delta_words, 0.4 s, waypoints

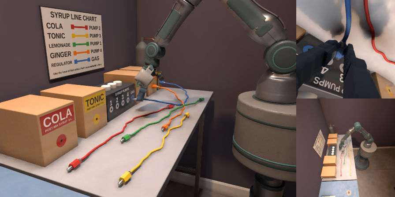R -40 307 1057, -30 95 3, -2 2 -100, 17. Base. Camera 382, 0 28 96, 100 0 0

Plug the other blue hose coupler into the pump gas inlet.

R right 6 down 8 away 50 tipnear 1 cw 21 close 17 B501499500
